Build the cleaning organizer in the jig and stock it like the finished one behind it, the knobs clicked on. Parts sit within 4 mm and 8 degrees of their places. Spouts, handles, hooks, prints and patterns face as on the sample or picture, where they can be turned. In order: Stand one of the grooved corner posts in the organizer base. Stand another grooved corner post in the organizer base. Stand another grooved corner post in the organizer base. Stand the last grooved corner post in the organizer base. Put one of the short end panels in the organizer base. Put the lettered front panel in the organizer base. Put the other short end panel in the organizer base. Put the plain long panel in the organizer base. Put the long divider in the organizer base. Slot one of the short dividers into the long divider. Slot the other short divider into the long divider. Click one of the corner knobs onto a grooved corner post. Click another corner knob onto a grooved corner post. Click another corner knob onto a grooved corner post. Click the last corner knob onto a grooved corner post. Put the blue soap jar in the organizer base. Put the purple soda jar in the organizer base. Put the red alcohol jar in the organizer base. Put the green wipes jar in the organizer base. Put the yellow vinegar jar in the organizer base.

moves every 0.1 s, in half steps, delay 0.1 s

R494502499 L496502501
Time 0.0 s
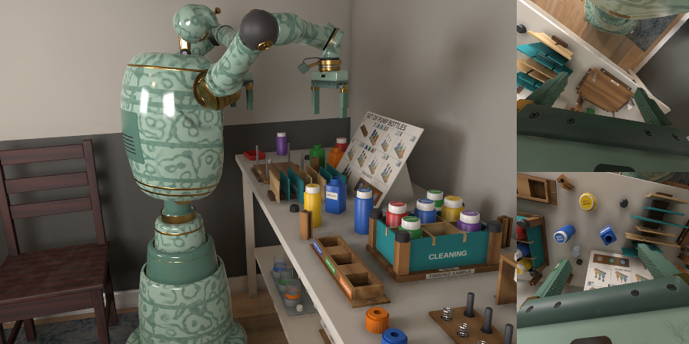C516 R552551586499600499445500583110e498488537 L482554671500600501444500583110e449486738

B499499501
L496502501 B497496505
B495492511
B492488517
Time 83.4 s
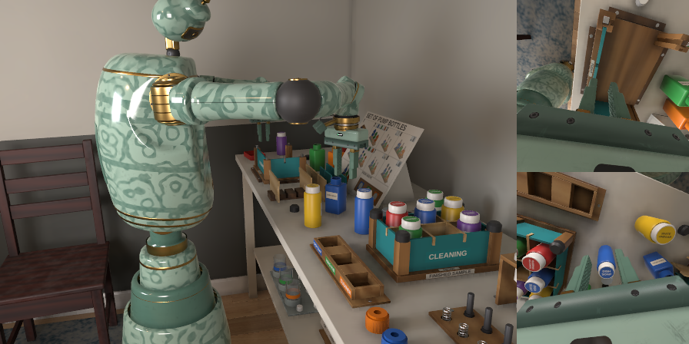C516 R557585543500600500434500575040e522527479 L502594712499600501598501519020e431535712

L577518398
L577520398
L577520398
L577520400
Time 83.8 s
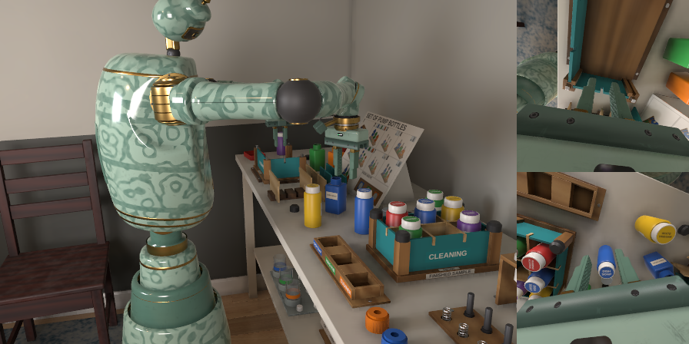C516 R557585543500600500434500575040e522527479 L520597692499600501598501519024e450541709

L575518400
L575520400
L577520400
L575520402
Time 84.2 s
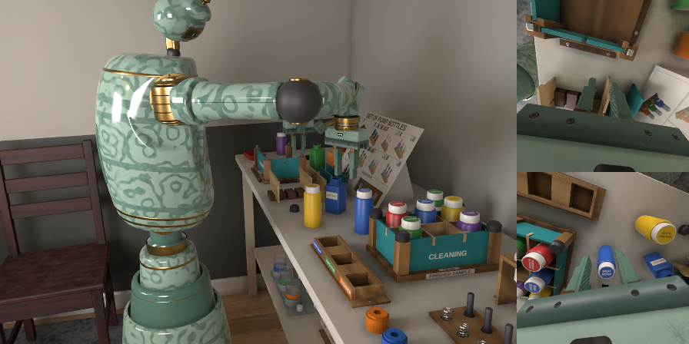C516 R557585543500600500434500575040e522527479 L536601671499600501598501519024e471546698

L568518409
L558514420
L545512442
L530508464
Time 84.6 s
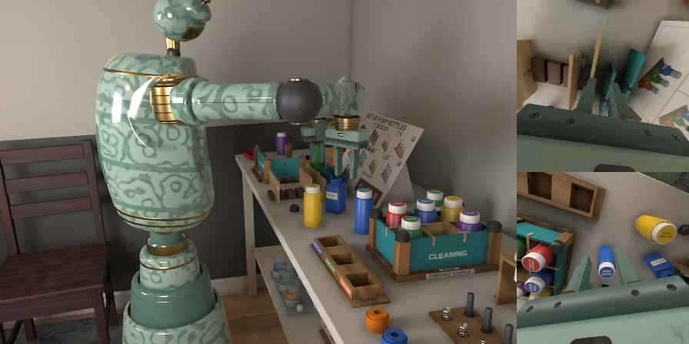C516 R557585542500600500434500575040e522527479 L551604652499600501598501519024e488549683

L512506484
hold
hold
L500502502
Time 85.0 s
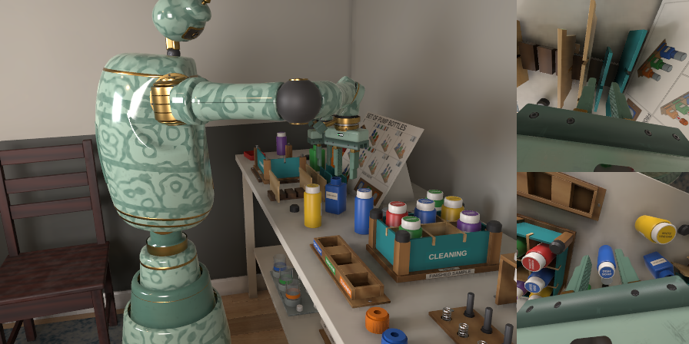C516 R557585543500600500434500575040e522527479 L556605646499600501598500519024e491549678

L500506502
L500526502
L502548502
L502556502
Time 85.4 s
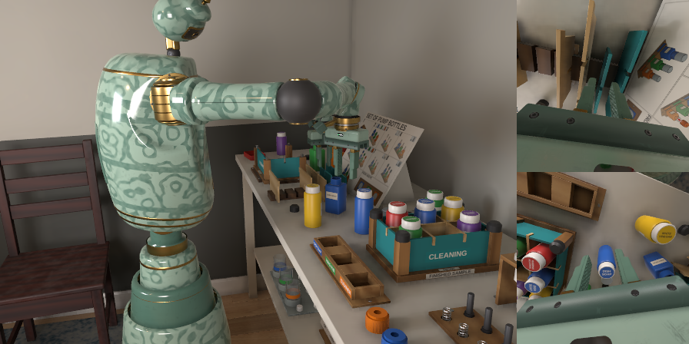C516 R557585542500600500434500575040e522527479 L556606647500600501598500519024e491550678

L500550502
L498530502
hold
hold
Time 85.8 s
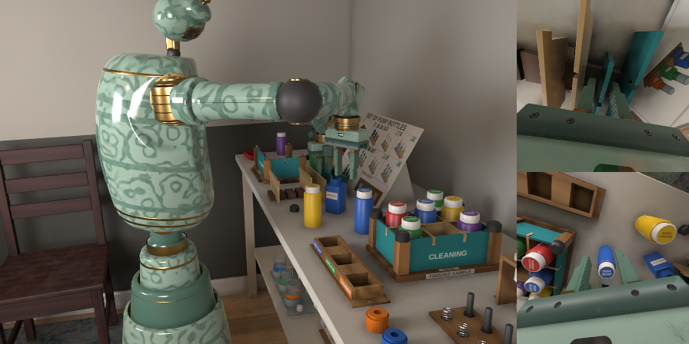C516 R557585543500600500434500575040e522527479 L556617647499600501598500519024e491555676

hold
L500502500500500500476
hold
hold
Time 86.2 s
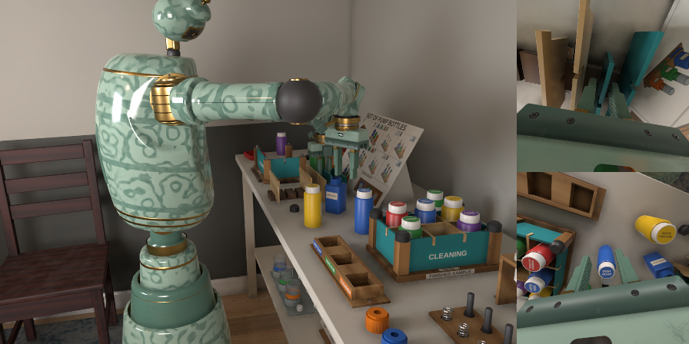C516 R557585543500600500434500575040e522527479 L556617647500600501598500519007e490555676

hold
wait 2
L500480500
L498452500
L498418500
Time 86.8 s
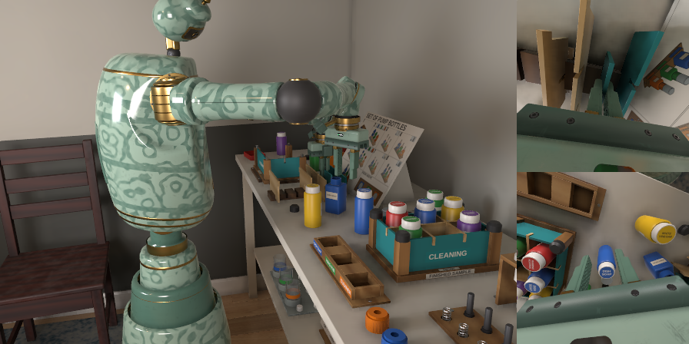C516 R557585543500600500434500575040e522527479 L556615647500600501598500519005e491555676

L495396505500498502500
L486388524500488502500
L474396551500476500500
L458432583500462500500
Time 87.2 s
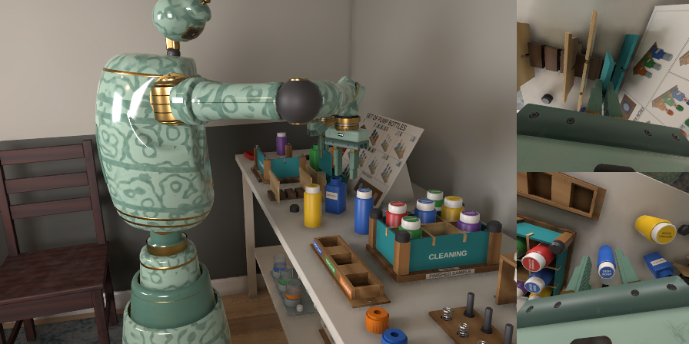C516 R557585542500600500434500575040e522527479 L555595649500600501597500523005e491544681

L444468605500450502500
L439494614500444502500
L439504616500442502500
L438508618500442502500
